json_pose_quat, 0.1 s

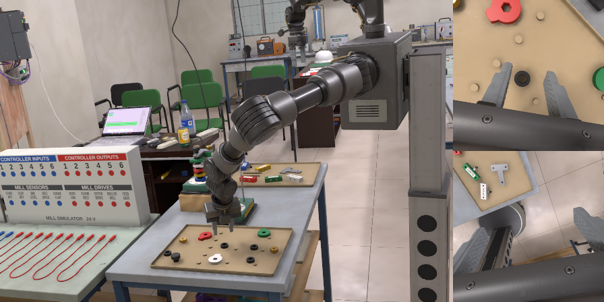R 469 -424 489, 0 0 -100, 0 -100 0, 110. L 470 428 65, 28 -34 -90, -78 -63 0, 42. Base. Camera -280 1692 746, 47 -84 -27, -88 -45 -12
{"right": {"position": [0.469, -0.424, 0.489], "rotation": [0.000, 1.000, 0.000, 0.000], "gripper": 0.110}, "left": {"position": [0.470, 0.428, 0.065], "rotation": [0.098, 0.880, -0.418, 0.205], "gripper": 0.042}, "base": [0.000, 0.000, 0.000]}

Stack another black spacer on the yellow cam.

{"right": {"position": [0.469, -0.425, 0.488]}, "left": {"position": [0.468, 0.436, 0.063], "rotation": [0.097, 0.880, -0.418, 0.204]}}
